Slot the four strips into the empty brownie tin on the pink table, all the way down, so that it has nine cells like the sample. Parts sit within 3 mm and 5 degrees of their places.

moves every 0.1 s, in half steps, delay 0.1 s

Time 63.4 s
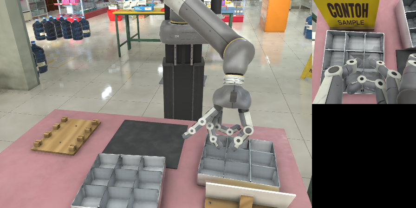C527 R551616414487590458405500530019t500481675i530623659m500523678r470475619e492492480

R490476503490488501500t500476500i500427514m500517500
R479466506486482501500i500455501r500542523
R461456508482478502500i500483499r500523506e441474546
R443452510480476502500r500513503e423476562
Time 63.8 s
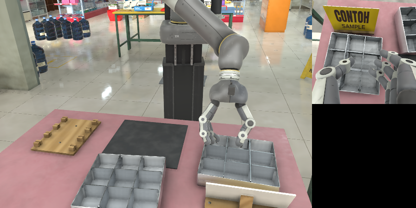C527 R548609414491585449402501519061t500458676i530546678m500541678r470531675e484486487

R426452512480476502500e413476579
R416454515480476502500e410480593
R408460517482478500500e415484600
R408466517484480500500e423490603
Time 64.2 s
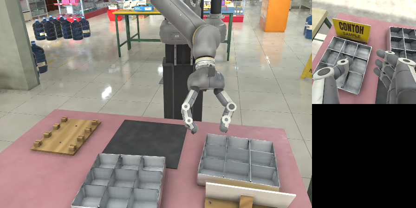C527 R534600416499577437400501503063t500456676i530543678m500542678r470542678e470482500

R416470513488484501500e436494596
R427476510490488501500e451498581
R447484507492492499500
R467492505496496500500
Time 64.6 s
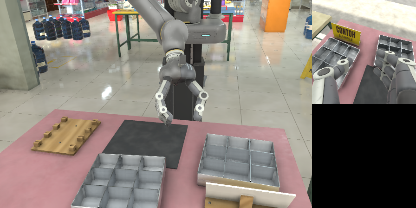C527 R514592419507571430401500489063t500456676i530543678m500542678r470542678e455480523

R486496501498498500500
hold
R500500500
hold
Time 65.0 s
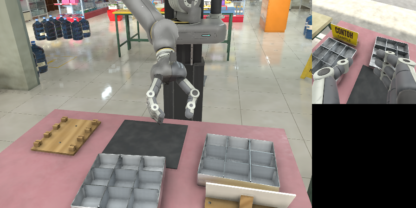C527 R511591420509570429401500488063t500456676i530543678m500542678r470542678e454480525

hold
hold
hold
hold
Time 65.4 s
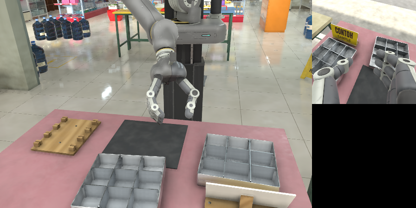C527 R511591420509570429401500488063t500456676i530543678m500542678r470542678e454480525

hold
hold
hold
hold
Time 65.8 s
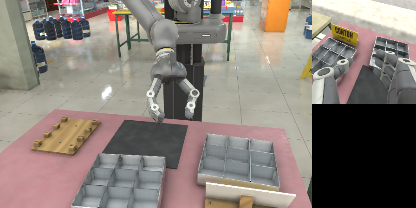C527 R511591420509570429401500488063t500456676i530543678m500542678r470542678e454480525

done
